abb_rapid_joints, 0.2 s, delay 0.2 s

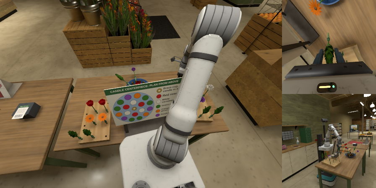R joints 34 32 103 4 59 91, 459 -257 241, -18 20 -96, 76 -59 -26, 37. Torso joints 608. Base. Head -14 54. Camera -5 133 830, 57 -14 -81, -24 -97 0
MoveAbsJ [34.4,32.5,103.2,4.0,59.5,91.0], vmax, fine, tool0;
g_MoveTo 37.1;
Set_torso [607.7];
Set_base [0.0,0.0,0.0];
Set_head [-13.7,53.8];

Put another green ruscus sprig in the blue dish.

MoveAbsJ [30.7,44.1,85.7,15.0,69.9,75.3], vmax, fine, tool0;
g_MoveTo 34.6;
